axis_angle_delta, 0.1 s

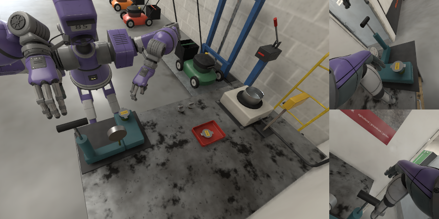R 529 -108 380, 34 0 -94, 94 0 34, 96, tips 15 -12 123, 21 106 124, 4 106 125, -13 107 122. L 396 187 207, 1 -1 -100, -55 84 -1, 81, tips 15 1 125, 24 -94 126, 6 -94 126, -10 -40 66. Camera 931 -7 753, -54 36 -76, 44 89 10

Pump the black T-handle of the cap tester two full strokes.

right position: 3.5 -0.8 -1.4; rotation: -0.01 -1.00 0.00 5.5; thumb: 0.0 0.0 0.0; index: 0.0 0.0 0.0; middle: 0.0 0.0 0.0; ring: 0.0 0.0 0.0
left position: -0.2 1.5 0.7; rotation: 0.84 0.51 0.19 0.5; gripper: 8.0; thumb: 0.0 0.0 0.0; index: 0.0 0.0 0.0; middle: 0.0 0.0 0.0; ring: 0.0 0.0 0.0
